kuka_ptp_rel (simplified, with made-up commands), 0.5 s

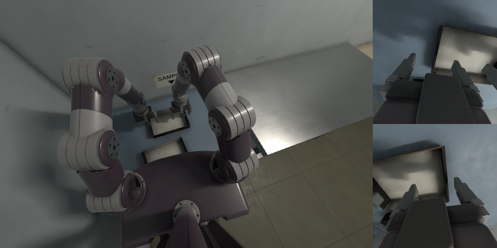R joints -16 34 26 96 1 24 10, 433 -82 62, 0 1 -100, 9 -100 -1, 94. L joints -11 31 23 105 0 21 16, 416 118 73, 0 0 -100, 8 -100 0, 94. Torso joints 735. Base. Camera 5 -15 771, 45 -11 -89, -23 -97 0

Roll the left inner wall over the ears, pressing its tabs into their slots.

R: PTP_REL {A1 5.37, A2 -7.59, A3 -2.47, A4 3.64, A5 -0.24, A6 6.49, A7 -5.10}
L: PTP_REL {A1 1.29, A2 -6.10, A3 -2.56, A4 2.49, A5 0.10, A6 6.19, A7 -1.40}
L: GRIP(94.0)
